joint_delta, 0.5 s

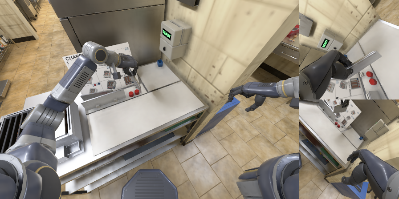R joints 83 59 -48 97 84 -102 -38, 403 -401 237, 0 0 -100, 76 65 0, 58, tips 15 11 125, 24 83 125, 6 84 125, -10 40 66, -21 39 59. L joints 34 67 -59 85 65 -69 -27, 604 96 238, 30 2 -95, -49 86 -14, 0, tips 15 -40 124, 24 -51 126, 6 -52 124, -10 -43 56, -22 -42 51. Torso joints 672. Base. Head 0 52. Camera 109 -1 646, 61 0 -79, 0 -100 0

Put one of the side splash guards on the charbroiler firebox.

R500500500501500500500499t500500500i500500500m500499500r500500500l500500500 L481501539435700417179501t508451465i492527484m498520487r500500500l501501501 B500500500
